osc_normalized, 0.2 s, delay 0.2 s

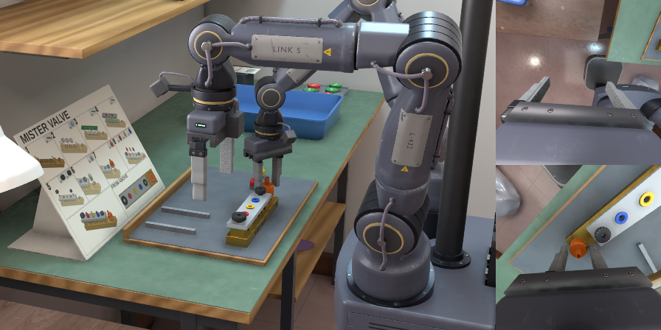R 417 -250 876, 0 0 -100, 57 82 0, 42. L 327 361 1135, 0 0 -100, 0 -100 0, 110. Base. Camera -96 1501 1630, 29 -89 -36, -95 -31 2

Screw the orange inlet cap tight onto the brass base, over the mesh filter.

[0.000, -0.002, -0.003, -0.007, 0.005, 0.270, 0.49, 0.000, -0.002, 0.001, 0.000, 0.000, 0.000, -1.00, 0.000, 0.000, 0.000]
